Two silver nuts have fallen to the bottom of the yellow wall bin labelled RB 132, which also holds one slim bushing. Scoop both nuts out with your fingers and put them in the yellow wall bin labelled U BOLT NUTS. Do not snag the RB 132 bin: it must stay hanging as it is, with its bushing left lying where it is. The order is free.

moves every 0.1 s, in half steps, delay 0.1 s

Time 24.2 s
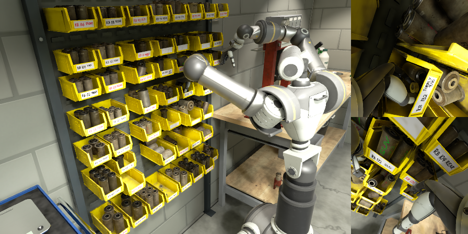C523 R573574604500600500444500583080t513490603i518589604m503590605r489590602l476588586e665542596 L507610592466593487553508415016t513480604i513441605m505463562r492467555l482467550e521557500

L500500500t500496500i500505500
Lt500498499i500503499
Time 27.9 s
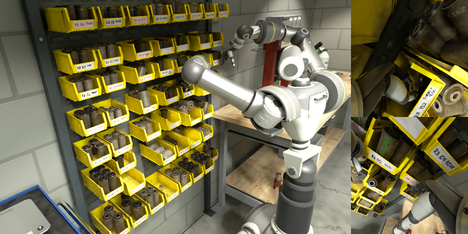C523 R573574604500600500444500583080t513490603i518589604m503590605r489590602l476588586e665542596 L509607594467594499559520421010t513476604i513446605m506462552r492464547l482465543e519560499

L504474487517514515500
L510472485517514515500
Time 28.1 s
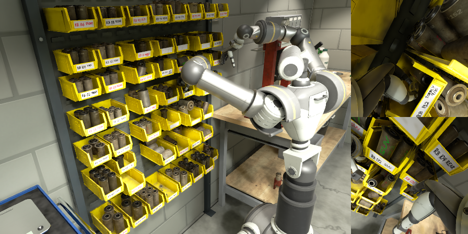C523 R573574604500600500444500583080t513490603i518589604m503590605r489590602l476588586e665542596 L508605593462592505554527420010t513476604i513446605m506462552r492464547l482465543e519559495

L518476477514512509500
L527484471511506501500
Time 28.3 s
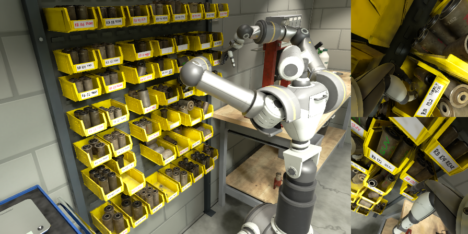C523 R573574603500600500444500583080t513490603i518589604m503590605r489590602l476588586e665542596 L509602592457589514548535419010t513476604i513446605m506462552r492464547l482465543e518560491

L532488465506500492500
L533492458500496487500e496502467
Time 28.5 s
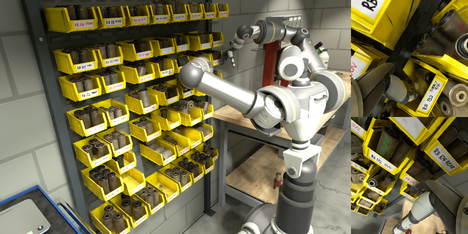C523 R573574604500600500444500583080t513490603i518589604m503590605r489590602l476588586e665542596 L512600589457588519545539420010t513476604i513446605m506462552r492464547l482465543e517560486

L528500442498498481500e491514449
L519510423498500477500e487528425
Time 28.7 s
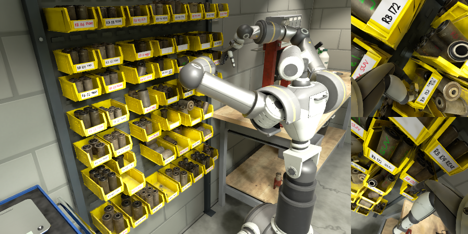C523 R573574604500600500444500583080t513490603i518589604m503590605r489590602l476588586e665542596 L516599584461590519548537421010t513476604i513446605m506462552r492464547l482465543e517560483

L506518408499504475500
L497526401499506475500
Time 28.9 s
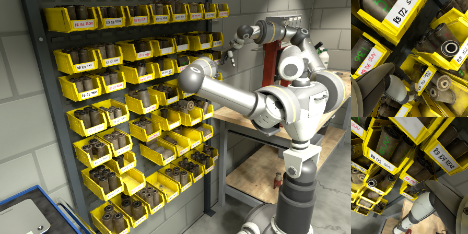C523 R573574604500600500444500583080t513490603i518589604m503590605r489590602l476588586e665542596 L519600576469593518551532420010t513476604i513446605m506462552r492464547l482465543e515563475

L487538403501506479500
L481548409504506482500
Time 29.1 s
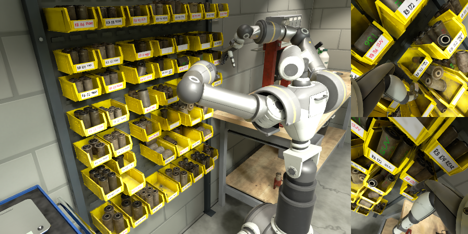C523 R573574603500600500444500583080t513490603i518589604m503590605r489590602l476588586e665542596 L519603565479596519552527419010t513476604i513446605m506462552r492464547l482465543e514570462

L476554411507504486500
L474558415509504486500
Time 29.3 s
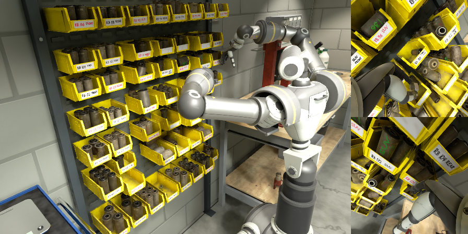C523 R573574604500600500444500583080t513490603i518589604m503590605r489590602l476588586e665542596 L517608555486597521552525418010t513476604i513446605m506462552r492464547l482465543e515581450

L473562418508504488500
L472564420508504488500
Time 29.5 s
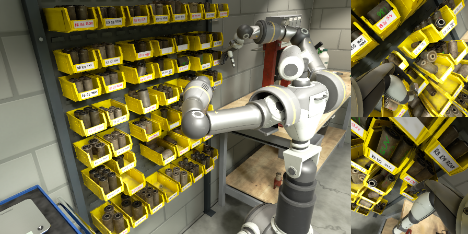C523 R573574604500600500444500583080t513490603i518589604m503590605r489590602l476588586e665542596 L514614546491597525552526419010t513476604i513446605m506462552r492464547l482465543e518594439

L471570426507502490500e570606427
L472578433507502495500e576582434
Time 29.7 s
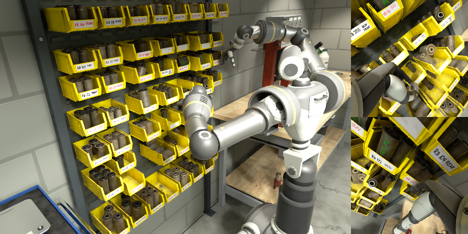C523 R573574604500600500444500583080t513490603i518589604m503590605r489590602l476588586e665542596 L512622537496596528552526418010t513476604i513446605m506462552r492464547l482465543e525608429

L474586443508500497500
L475592455506498501500
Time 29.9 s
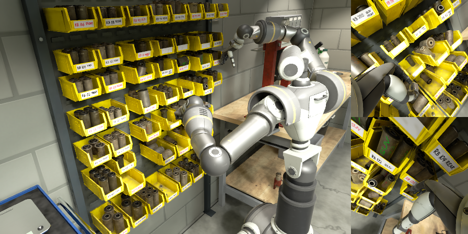C523 R573574604500600500444500583080t513490603i518589604m503590605r489590602l476588586e665542596 L509630529498595531552527419010t513476604i513446605m506462552r492464547l482465543e533617422

L477596469505498504500
L479600479506498505500
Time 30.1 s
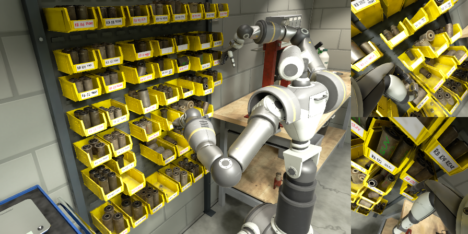C523 R573574603500600500444500583080t513490603i518589604m503590605r489590602l476588586e665542596 L506640524498594533552529420010t513476604i513446605m506462552r492464547l482465543e541623418

L484604488504498506500
L487604494501496507500
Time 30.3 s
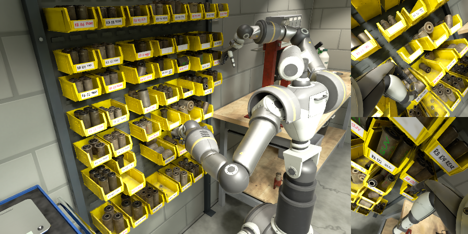C523 R573574604500600500444500583080t513490603i518589604m503590605r489590602l476588586e665542596 L504651522496593536552532421010t513476604i513446605m506462552r492464547l482465543e546627415

L489604499499494506500t502487496
L492604503496492505500
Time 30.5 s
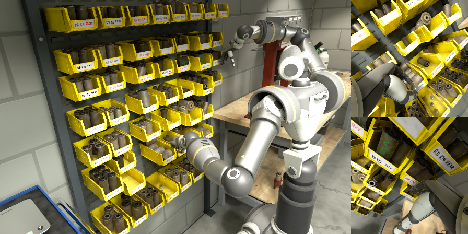C523 R573574604500600500444500583080t513490603i518589604m503590605r489590602l476588586e665542596 L502663521493593536552534422010t513476604i513446605m506462552r492464547l482465543e549631415

L496604505493492505500
L497602507493492505500
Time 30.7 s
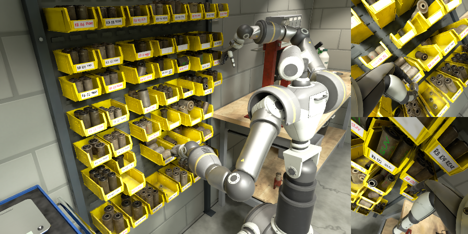C523 R573574604500600500444500583080t513490603i518589604m503590605r489590602l476588586e665542596 L501675521490593534554534423010t513476604i513446605m506462552r492464547l482465543e551637417

L497602510492492503500
L499604511490490502500
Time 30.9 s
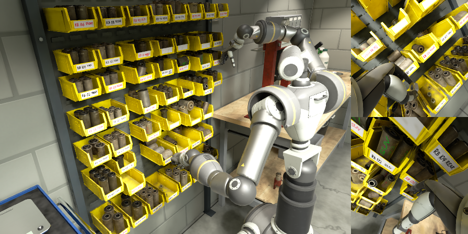C523 R573574604500600500444500583080t513490603i518589604m503590605r489590602l476588586e665542596 L500686522487594531555533424010t513476604i513446605m506462552r492464547l482465543e554644421

L499604511489490504500
L501602512489490504500
